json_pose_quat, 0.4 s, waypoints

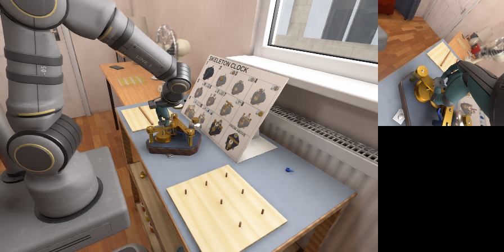R 361 135 91, 0 0 -100, 0 100 0, 11, tips 14 22 90, 14 55 92, 5 37 57. Base. Camera 154 -435 428, 41 76 -50, 88 -47 1
{"arm": {"position": [0.361, 0.135, 0.091], "rotation": [0.000, -0.001, 1.000, 0.000], "gripper": 0.011, "thumb": [0.014, 0.022, 0.090], "index": [0.014, 0.055, 0.092], "middle": [0.005, 0.037, 0.057]}, "base": [0.000, 0.000, 0.000]}

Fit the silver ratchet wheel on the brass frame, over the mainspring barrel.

{"arm": {"position": [0.364, 0.136, 0.087], "rotation": [0.000, 0.000, 1.000, 0.002], "gripper": 0.008, "thumb": [0.014, 0.024, 0.090], "index": [0.014, 0.051, 0.090], "middle": [0.005, 0.037, 0.056]}}
